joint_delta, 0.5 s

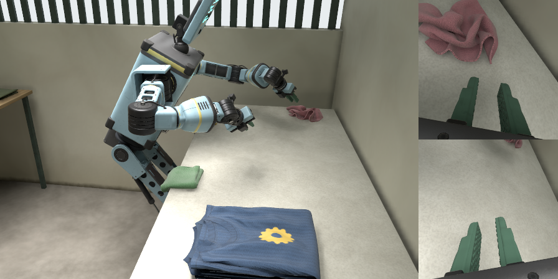R joints 120 89 -96 125 124 -38 -89, 451 -275 979, 39 74 -55, 81 0 58, 20. L joints 100 25 -67 88 26 -99 95, 682 209 946, 61 38 -70, 67 -72 19, 25. Torso joints 384. Base. Camera 454 -1663 1540, -11 90 -41, 99 12 0

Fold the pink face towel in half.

L492435496336435570550500 B500500500
